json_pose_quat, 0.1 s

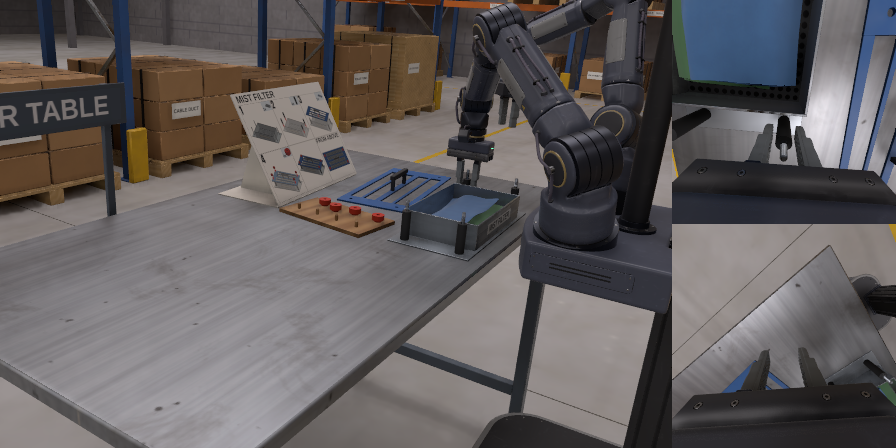R 389 -414 192, 0 0 -100, -82 57 0, 38. L 400 -160 54, 0 0 -100, 100 0 0, 28. Base. Camera -144 1409 491, 49 -81 -33, -85 -53 5
{"right": {"position": [0.389, -0.414, 0.192], "rotation": [0.002, -0.461, 0.887, 0.000], "gripper": 0.038}, "left": {"position": [0.400, -0.160, 0.054], "rotation": [0.001, -0.707, -0.707, 0.000], "gripper": 0.028}, "base": [0.000, 0.000, 0.000]}

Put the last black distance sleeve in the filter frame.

{"left": {"rotation": [0.000, -0.707, -0.707, 0.000], "gripper": 0.034}}
